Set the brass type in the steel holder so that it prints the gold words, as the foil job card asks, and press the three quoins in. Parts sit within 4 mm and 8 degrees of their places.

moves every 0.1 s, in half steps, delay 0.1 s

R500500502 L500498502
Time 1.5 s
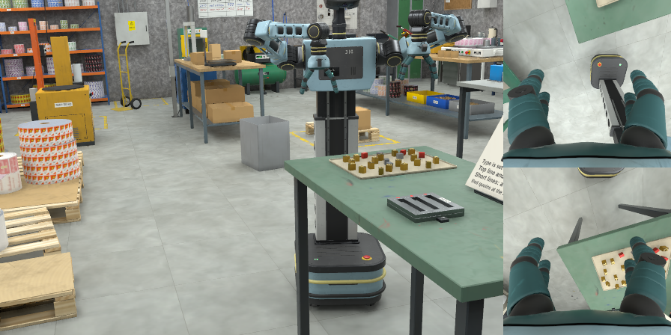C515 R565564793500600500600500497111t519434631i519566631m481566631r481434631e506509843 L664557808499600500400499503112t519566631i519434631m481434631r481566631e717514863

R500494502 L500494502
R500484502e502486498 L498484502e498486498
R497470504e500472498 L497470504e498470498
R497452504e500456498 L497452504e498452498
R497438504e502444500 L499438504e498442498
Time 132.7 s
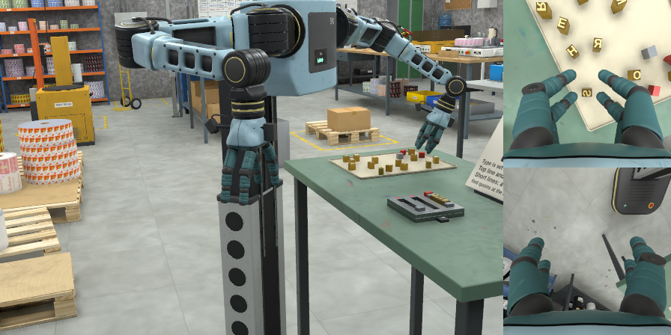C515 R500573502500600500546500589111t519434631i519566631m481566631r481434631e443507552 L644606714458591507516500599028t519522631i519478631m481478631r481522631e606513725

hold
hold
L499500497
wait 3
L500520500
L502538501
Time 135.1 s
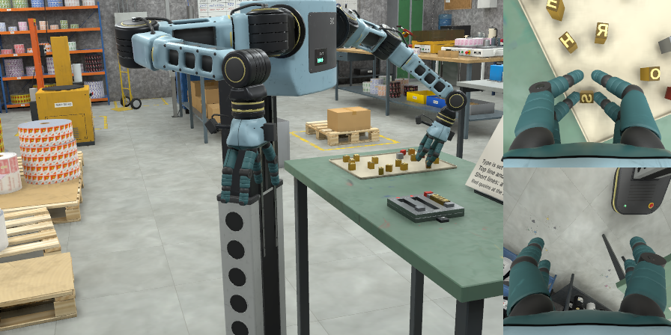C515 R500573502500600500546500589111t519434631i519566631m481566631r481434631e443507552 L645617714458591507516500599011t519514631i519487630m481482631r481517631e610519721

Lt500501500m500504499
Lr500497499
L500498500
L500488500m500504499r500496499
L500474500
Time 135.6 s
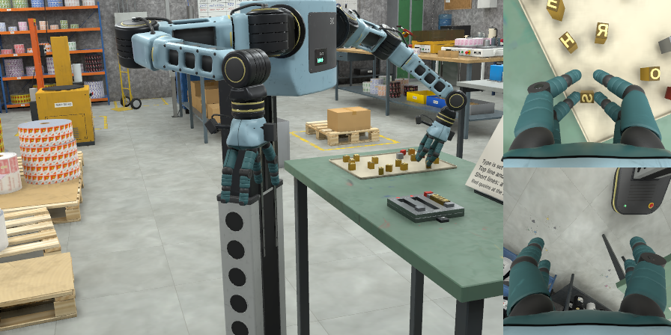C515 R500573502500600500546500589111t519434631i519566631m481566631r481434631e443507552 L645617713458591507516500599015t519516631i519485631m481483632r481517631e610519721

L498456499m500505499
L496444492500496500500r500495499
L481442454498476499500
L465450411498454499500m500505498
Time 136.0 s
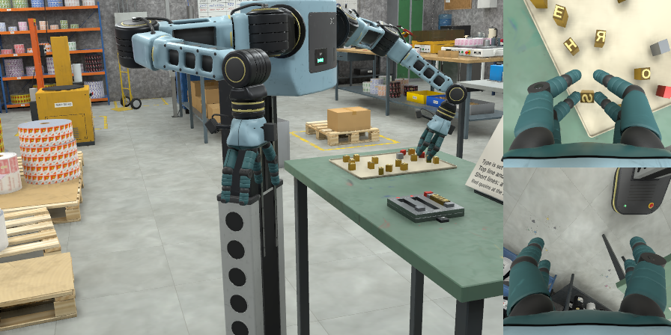C515 R500573502500600500546500589111t519434631i519566631m481566631r481434631e443507552 L645611713459591507515500599015t519516631i519485631m481483632r481517632e608516723

L451462374496436501500r500494499
L445474355496426501500
L441482346494420500500m500505498r500493498
L440486343494418500500
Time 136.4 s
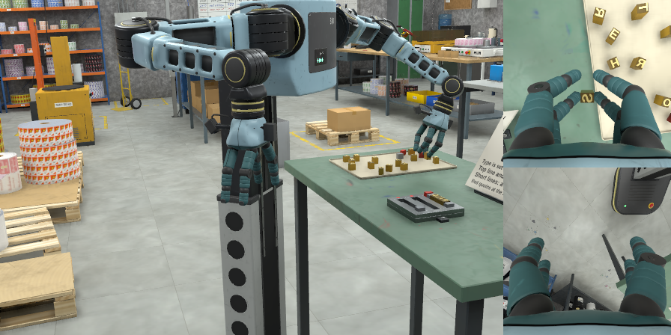C515 R500573502500600500546500589111t519434631i519566631m481566631r481434631e443507552 L638605694460591492483501599015t519516631i519485631m481483631r481517632e605511726

L441488341494418500500m500506498
L441490341492418500500
L441492339492418498500r500493497
L441494339492416498500
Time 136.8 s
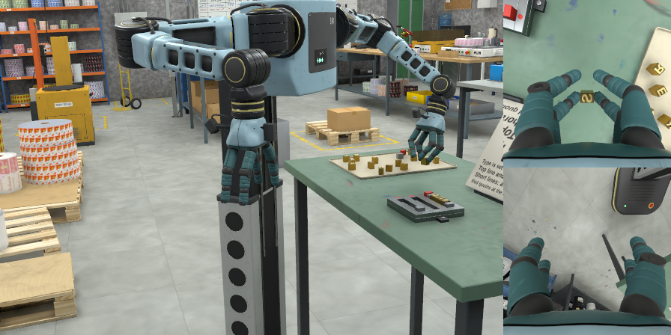C515 R500573502500600500546500589111t519434631i519566631m481566631r481434631e443507552 L630604669469591474443504582015t519516631i519484631m481483631r481517632e603510728

L443496340495416496500m500507498r500493497
L442498337495416496500
L442498337493416496500e540550460
L440500335493416496500m500507497r500492497e552568441
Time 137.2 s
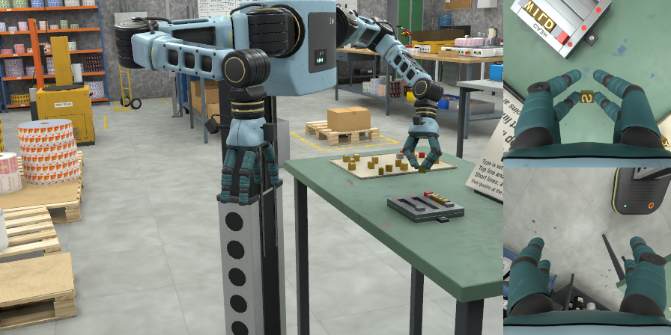C515 R500573502500600500546500589111t519434631i519566631m481566631r481434631e443507552 L623604647483592464416506554015t519516631i519484631m481483631r481516631e605513726

L443500333494416494500m500508497
L443502333494414492500
L446504332494412492500
L447506335494416492500
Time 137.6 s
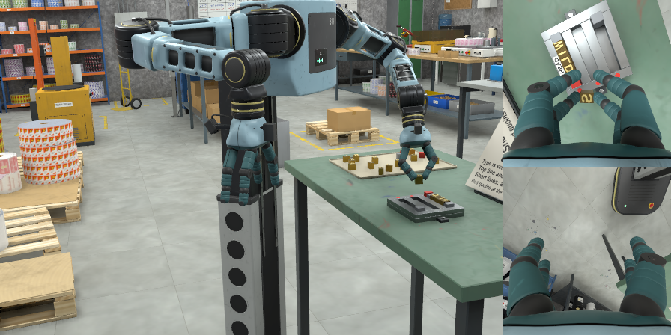C515 R500573502500600500546500589111t519434631i519566631m481566631r481434631e443507552 L614605622503592460401509514015t519516631i519484631m481483631r481516631e613525715

L453510355494436494500
L459512384m500509497
L471512426497482497500
Lr500491497
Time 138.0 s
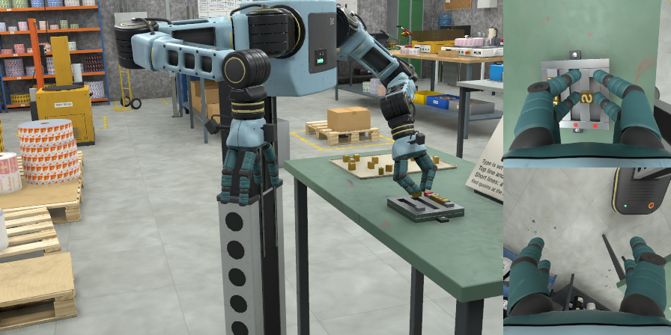C515 R500573502500600500546500589111t519434631i519566631m481566631r481434631e443507552 L607606599520590463403512477015t519516631i519484631m481483631r481516631e616545693

hold
hold
Lm500510497
hold
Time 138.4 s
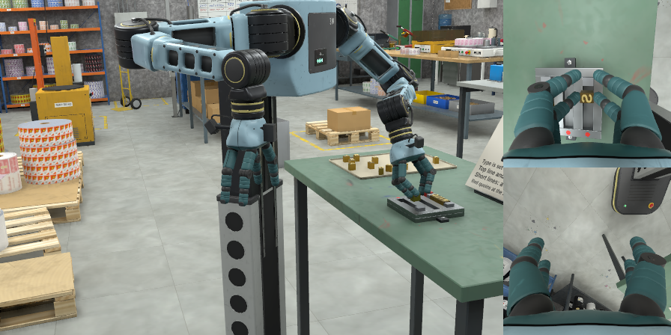C515 R500573502500600500546500589111t519434631i519566631m481566631r481434631e443507552 L605607594522590463404513474015t519516631i519484631m481483631r481516631e615549687

hold
L500504500
L502508501
L504512501498498499500
L504514501m500511496r500490497e501498498
L504514501
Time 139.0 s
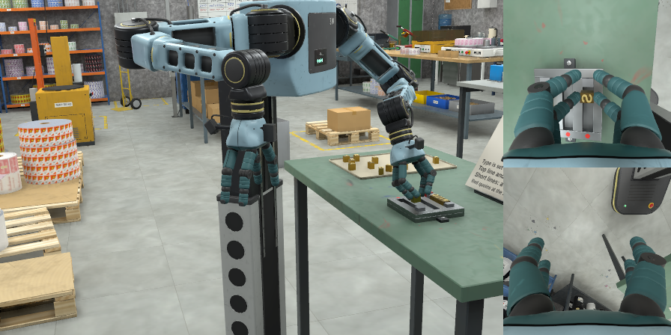C515 R500573502500600500546500589111t519434631i519566631m481566631r481434631e443507552 L605608594522590462404513474015t519516631i519484631m481484631r481516631e615549687

L502514501
L499514502
L499512502
L499510502
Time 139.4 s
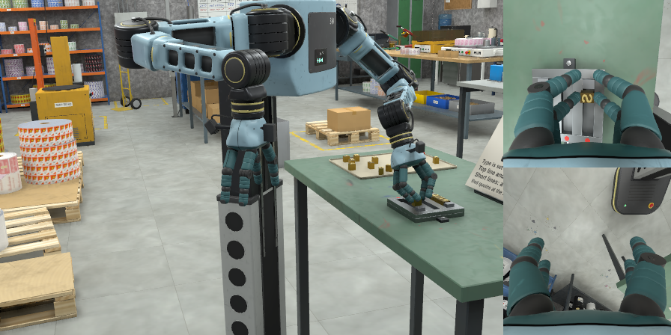C515 R500573502500600500546500589111t519434631i519566631m481566631r481434631e443507552 L606611594523590462404513473015t519516631i519484631m481484631r481516631e615549687

L496508501r500489497
L494506500499500502500
L496506499498500508500m500511496
L503506499496500513500
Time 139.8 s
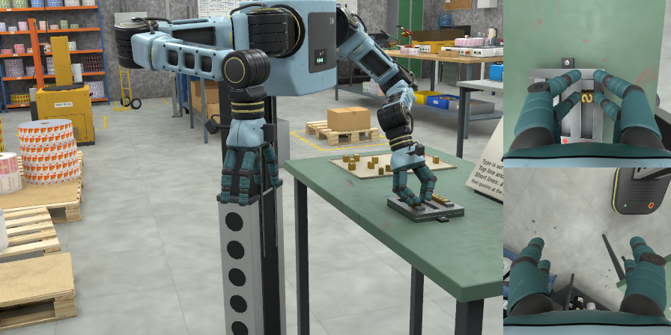C515 R500573502500600500546500589111t519434631i519566631m481566631r481434631e443507552 L606612594522590462404513473015t519516631i519484631m481484631r481516632e614550687

L507508498495500517500r500489496
L509508499494500519500m500512496
L507506498495500515500
hold
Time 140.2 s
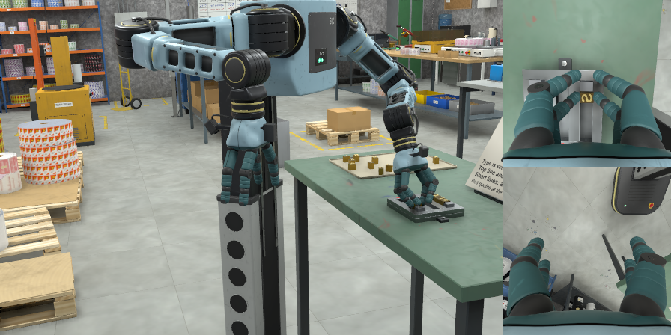C515 R500573502500600500546500589111t519434631i519566631m481566631r481434631e443507552 L606614593515590460404505473015t519516631i519484631m481484631r481516632e614549688

hold
L502500501499500502500m500513496r500489495
hold
hold
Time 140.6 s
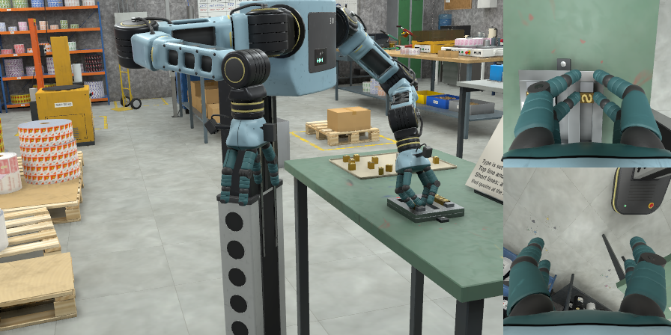C515 R500573502500600500546500589111t519434631i519566631m481566631r481434631e443507552 L607614593512590459404500473015t519516631i519484631m481484631r481516632e615548688

Lt500505500i500495500m500508496r500493496
Lt500507500i500493500m500504496r500497496
Lm500503497r500497497
Lm500502498r500498498
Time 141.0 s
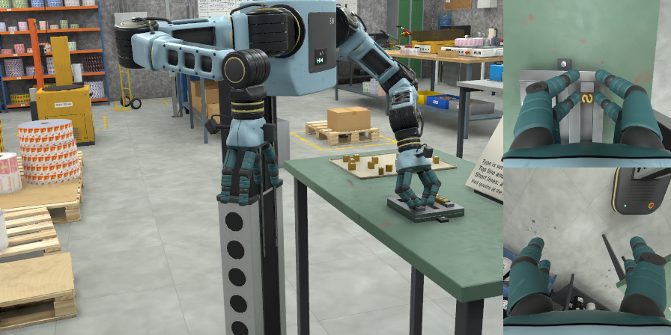C515 R500573502500600500546500589111t519434631i519566631m481566631r481434631e443507552 L607614593511590459404500473020t519518631i519482631m481484631r481517631e615548688

Lm500501499r500499499
Lm500500499r500500499
Lm500499500
Lm500498500r500501500
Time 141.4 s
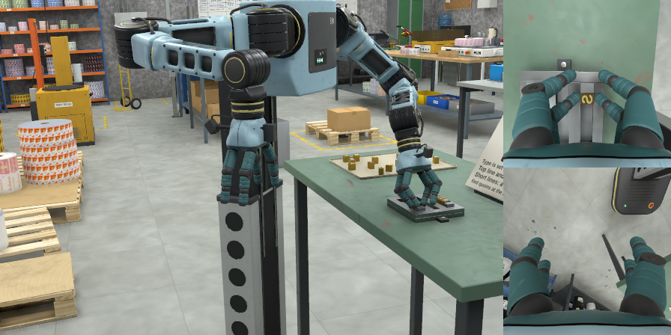C515 R500573502500600500546500589111t519434631i519566631m481566631r481434631e443507552 L607614593511590459404500473029t519523631i519478631m481483629r481518629e615548688

Lm500498501r500502501
Lm500496501r500504502
Lm500496502
Lm500497501
hold
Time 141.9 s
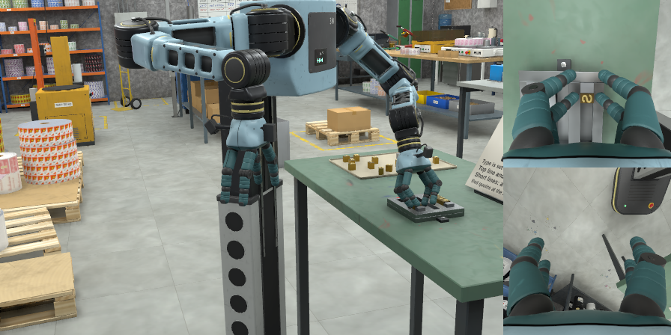C515 R500573502500600500546500589111t519434631i519566631m481566631r481434631e443507552 L607614593511590459404500473029t519523631i519478631m481479631r481521630e615548688

hold
L499498504
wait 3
L501490503
L501480503
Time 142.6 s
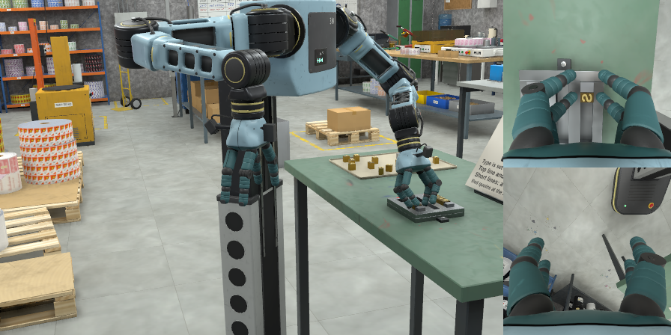C515 R500573502500600500546500589111t519434631i519566631m481566631r481434631e443507552 L607614593511590459404500473029t519523631i519478631m481478631r481522631e615548689

L501460503
L501448509
L510446547500504500500
L521456593500508500500e505434592
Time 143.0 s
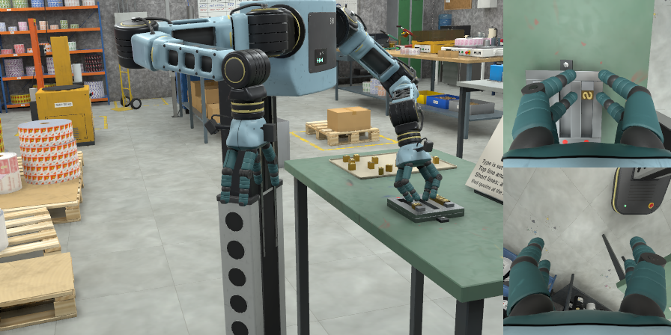C515 R500573502500600500546500589111t519434631i519566631m481566631r481434631e443507552 L607609593512590459404500473029t519523631i519478631m481478631r481522631e616547689

L532468632500512500500
L536478652500512500500
L538484659500514500500
L538488661500514500500
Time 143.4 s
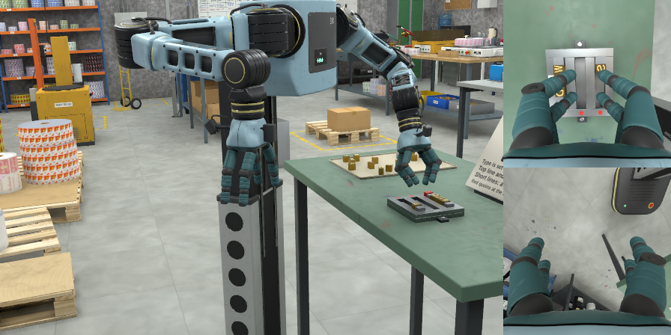C515 R500573502500600500546500589111t519434631i519566631m481566631r481434631e443507552 L611603609510590458402500478029t519523631i519478631m481478631r481522631e615535706

L538490659500514500500
L538492659502512501500
L540494659502512501500
L540496659500512500500
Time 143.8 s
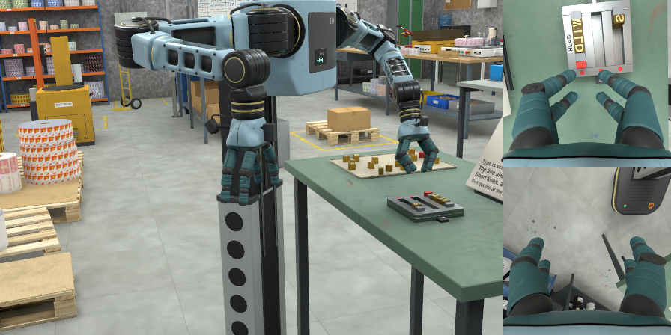C515 R500573502500600500546500589111t519434631i519566631m481566631r481434631e443507552 L617602634506590458401500485029t519523631i519478631m481478631r481522631e606516725

L542496660500514500500
L542498660500514500500e436418530
L543498658500514500500e443436522
L542498655500512500500e447456517
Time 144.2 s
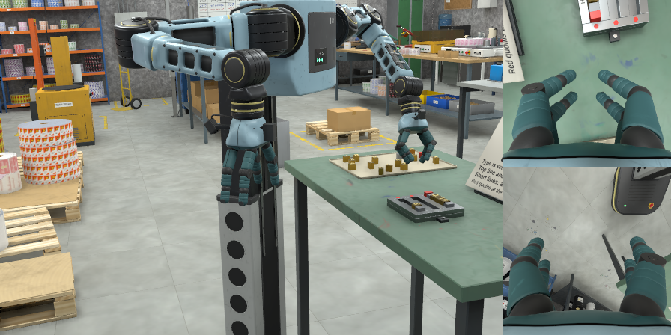C515 R500573502500600500546500589111t519434631i519566631m481566631r481434631e443507552 L623601660503591458400500492029t519523631i519478631m481478631r481522631e595500732

L542500655500514500500
L540500655498514499500
L540502655498514499500
L540504655499514497500
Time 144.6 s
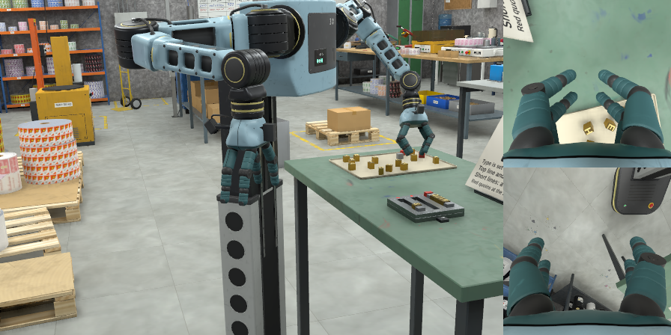C515 R500573502500600500546500589111t519434631i519566631m481566631r481434631e443507552 L629601684500591458400500499029t519523631i519478631m481478631r481522631e587494735

L540506655501514498500
L540508655501514498500
L540510655500514500500
L539514650500512500500
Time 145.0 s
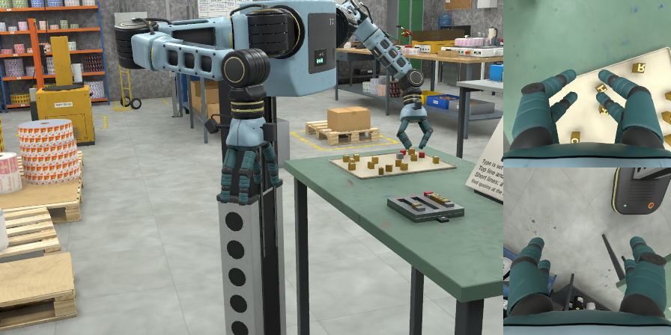C515 R500573502500600500546500589111t519434631i519566631m481566631r481434631e443507552 L635602709497590458400500506029t519523631i519478631m481478631r481522631e585496736

L536516633
L530518606503506499500
L519514567
hold
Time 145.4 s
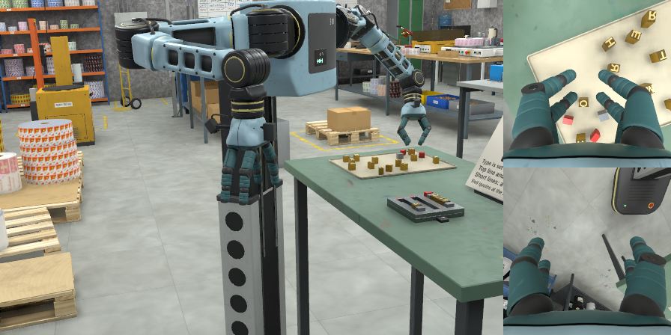C515 R500573502500600500546500589111t519434631i519566631m481566631r481434631e443507552 L640604729495590457401500511029t519523631i519478631m481478631r481522631e592503734

hold
L499502502
hold
hold
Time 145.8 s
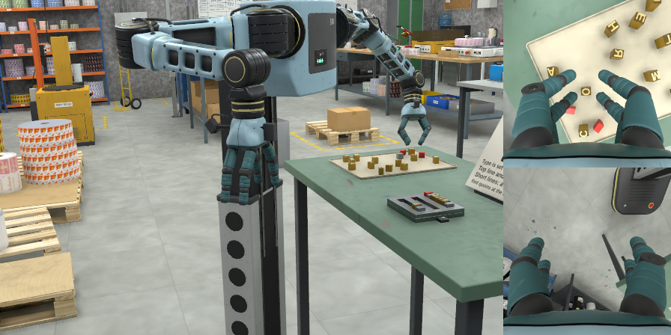C515 R500573502500600500546500589111t519434631i519566631m481566631r481434631e443507552 L642605736495591458401500512029t519523631i519478631m481478631r481522631e594505733

L503522499502494501500
L503542497502490501500
L503556497
L503556497500494500500
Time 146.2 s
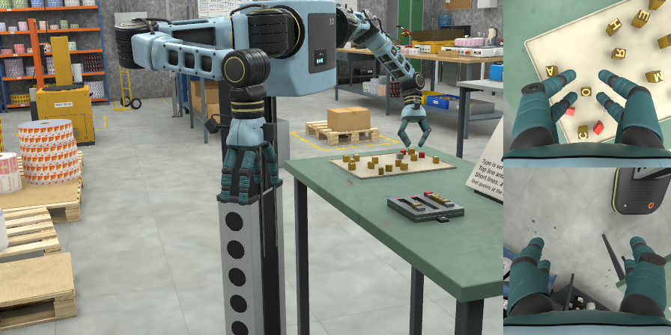C515 R500573502500600500546500589111t519434631i519566631m481566631r481434631e443507552 L642607736495591458401500511029t519523631i519478631m481478631r481522631e595507732

L503544499
L500532500
L497520501
L496510499
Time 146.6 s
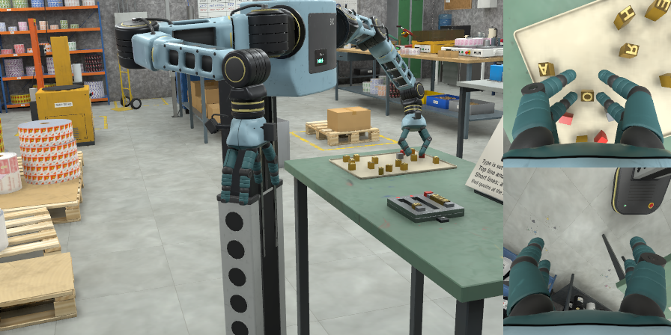C515 R500573502500600500546500589111t519434631i519566631m481566631r481434631e443507552 L643616735497591458400500508029t519523631i519478631m481478631r481522631e600512729

hold
Lt500495500i500505500m500505500r500496500
hold
Lt500495500i500505500r500496500
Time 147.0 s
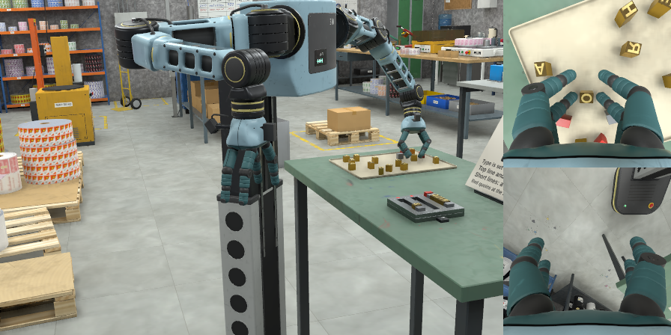C515 R500573502500600500546500589111t519434631i519566631m481566631r481434631e443507552 L643617735497591458400500508027t519521631i519478631m481478631r481521631e600513729

Lt500499500i500501500m500501500r500499500
Lt500493498i500510497m500510497r500490497
Lt500487495i500520492m500521492r500480492
Lt500483492i500526487m500527487r500473487
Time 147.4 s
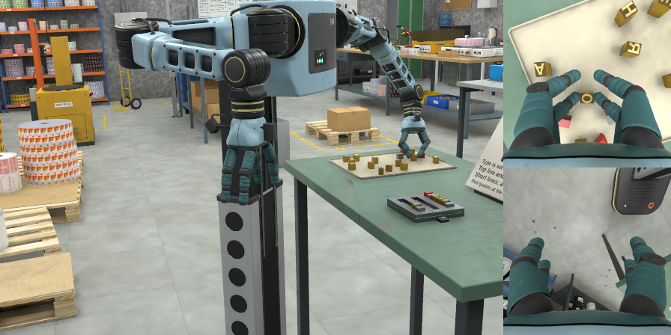C515 R500573502500600500546500589111t519434631i519566631m481566631r481434631e443507552 L643617735497591458400500508016t519516631i519484631m481483631r481517630e600512729

Lt500490496i500516492m500523489r500478490
Lt500508504i500488505m500500501r500500501
Lt500509504
Lr500499501
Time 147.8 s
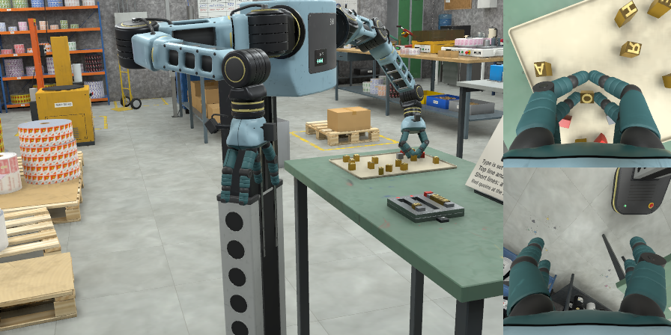C515 R500573502500600500546500589111t519434631i519566631m481566631r481434631e443507552 L643617735497591458400500508002t519511629i519492628m481483631r481517631e600513729

Lt500503501i500495502
Lr500497500
Lm500503499
Lr500497499
hold
Lm500504499r500496499
L501500498
L501500496r500496499
hold
Lm500505498r500495498
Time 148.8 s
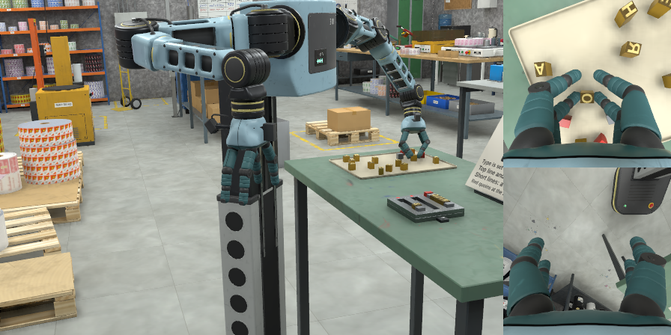C515 R500573502500600500546500589111t519434631i519566631m481566631r481434631e443507552 L643617735497591458400500508015t519516631i519485631m481483632r481517632e600512729

hold
hold
L499488497
L498474499r500494498
L498454499
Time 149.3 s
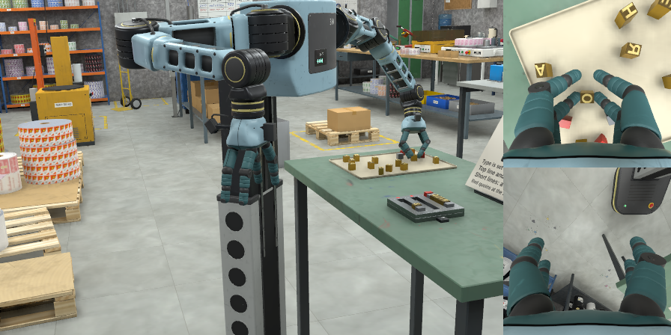C515 R500573502500600500546500589111t519434631i519566631m481566631r481434631e443507552 L643617735497591458400500508015t519516631i519485631m481483631r481517632e600512729

L496442492m500506499
L488444450500496500500
L478450401499494497500m500506498r500493498
L470462361499490496500
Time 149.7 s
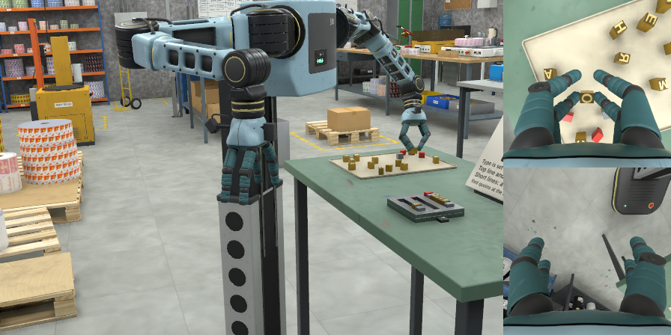C515 R500573502500600500546500589111t519434631i519566631m481566631r481434631e443507552 L642609732497591458400500507015t519516631i519485631m481483632r481517631e595506732

L464470340499488496500m500507498
L463478331499488496500m500507498
L462482327497488495500r500493497
L460486326497488495500m500507497
